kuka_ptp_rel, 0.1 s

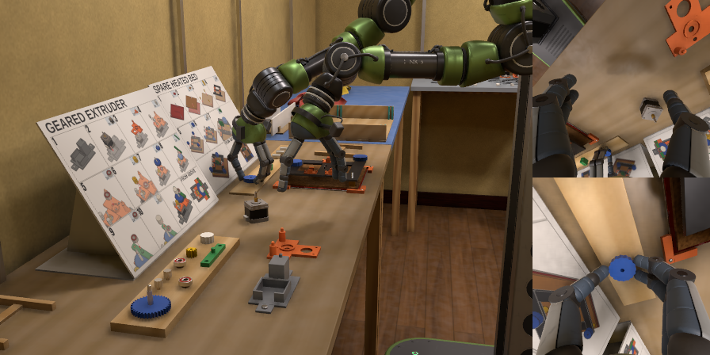R joints -38 32 35 -43 -50 -103, 574 87 24, 0 0 -100, -96 28 0, 34, tips 0 -26 145, 12 25 146, -12 25 146. L joints 13 -21 113 -23 -58 -142, 370 328 97, 0 0 -100, 71 71 0, 122, tips 0 70 146, 12 -69 147, -12 -69 147. Torso joints 788. Base. Camera 146 1482 444, 26 -93 -28, -97 -26 -2

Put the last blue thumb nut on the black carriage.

R: GRIP(29.1)
R: SET_thumb({thumb_x 0.0, thumb_y 1.5, thumb_z -0.9})
